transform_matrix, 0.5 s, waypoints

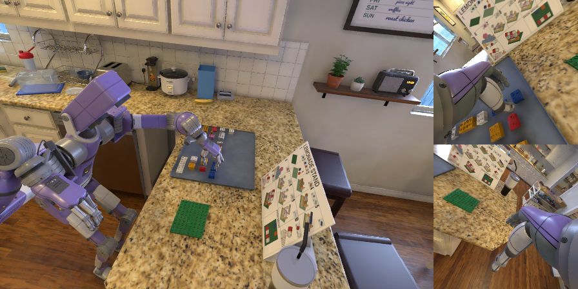R 382 -335 245, 0 0 -100, 100 0 0, 96, tips 15 -12 123, 21 106 124, 4 106 125, -13 107 122. L 611 178 78, -1 0 -100, -99 -13 1, 39, tips 15 -19 124, 24 -74 125, 6 -74 125, -10 -41 66. Base. Camera 811 -610 782, -18 79 -58, 96 27 8
right matrix: -0.001 1.000 0.002 0.382 1.000 0.001 0.000 -0.335 0.000 0.002 -1.000 0.245; gripper: 0.096; thumb: 0.015 -0.012 0.123; index: 0.021 0.106 0.124; middle: 0.004 0.106 0.125; ring: -0.013 0.107 0.122
left matrix: 0.127 -0.992 -0.007 0.611 -0.992 -0.127 -0.002 0.178 0.001 0.007 -1.000 0.078; gripper: 0.039; thumb: 0.015 -0.019 0.124; index: 0.024 -0.074 0.125; middle: 0.006 -0.074 0.125; ring: -0.010 -0.041 0.066
base: 0.000 0.000 0.000

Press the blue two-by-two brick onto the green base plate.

right matrix: 0.000 1.000 0.001 0.382 1.000 0.000 0.000 -0.335 0.000 0.001 -1.000 0.245
left matrix: 0.126 -0.992 -0.001 0.620 -0.992 -0.126 0.001 0.175 -0.001 0.001 -1.000 0.057; gripper: 0.040; index: 0.024 -0.073 0.125
